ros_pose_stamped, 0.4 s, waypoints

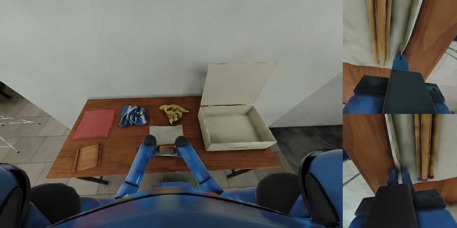R 361 -72 13, 0 0 -100, 100 0 0, 16. L 370 110 21, 0 0 -100, -100 0 0, 2. Base. Camera 104 -3 858, 60 -2 -80, -4 -100 0
right_pose: {position: {x: 0.3611, y: -0.0717, z: 0.0134}, orientation: {x: 0.706, y: 0.708, z: 0.000, w: 0.001}}
right_gripper: {position: 0.0158}
left_pose: {position: {x: 0.3704, y: 0.1096, z: 0.0207}, orientation: {x: 0.708, y: -0.706, z: -0.002, w: 0.001}}
left_gripper: {position: 0.0023}
base: {forward: 0.0000, left: 0.0000, turn_left: 0.000}

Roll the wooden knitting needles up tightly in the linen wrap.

right_pose: {position: {x: 0.3633, y: -0.0717, z: 0.0121}, orientation: {x: 0.706, y: 0.708, z: 0.000, w: 0.000}}
right_gripper: {position: 0.0091}
left_pose: {position: {x: 0.3706, y: 0.1096, z: 0.0208}, orientation: {x: 0.708, y: -0.706, z: -0.002, w: 0.000}}
left_gripper: {position: 0.0040}
base: {forward: 0.0000, left: -0.0001, turn_left: 0.000}
